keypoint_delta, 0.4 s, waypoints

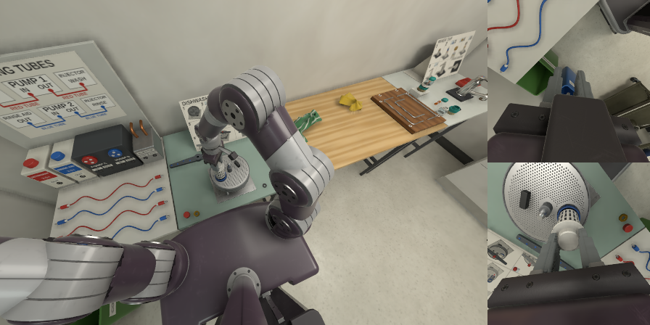R -114 615 350, 0 100 0, -29 0 -96, 33. L -546 604 3, 1 100 0, 86 -1 -52, 23. Base. Camera 1691, 0 86 51, 100 0 0

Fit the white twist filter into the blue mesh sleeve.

R500511500491499469509499530 L500500500 B500500500
